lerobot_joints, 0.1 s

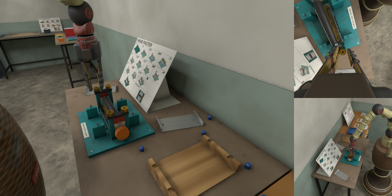R joints -38 9 40 101 1 29 140, 407 300 142, 0 1 -100, -98 21 0, 32. Torso joints 272. Base. Camera 388 -384 433, 30 82 -49, 93 -36 -3
{"j1.pos": -38.2, "j2.pos": 9.2, "j3.pos": 39.9, "j4.pos": 101.0, "j5.pos": 0.7, "j6.pos": 29.0, "j7.pos": 139.8, "grip.pos": 24, "t1.pos": 272.4, "forward.pos": 0.0, "left.pos": 0.0, "turn_left.pos": 0.0}

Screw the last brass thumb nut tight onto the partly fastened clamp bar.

{"j1.pos": -38.2, "j2.pos": 9.3, "j3.pos": 39.8, "j4.pos": 100.9, "j5.pos": 0.4, "j6.pos": 29.4, "j7.pos": 112.8, "grip.pos": 24, "t1.pos": 272.4, "forward.pos": 0.0, "left.pos": 0.0, "turn_left.pos": 0.0}
